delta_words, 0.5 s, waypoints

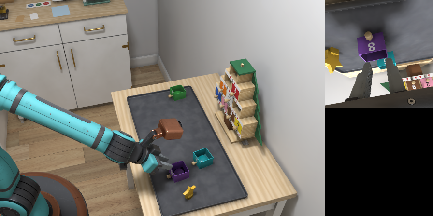R 7 967 758, 65 71 27, -38 0 93, 24. Camera 1050, -1 68 73, 100 1 0

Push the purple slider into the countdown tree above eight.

R right 4 down 63 near 9 ccw 1
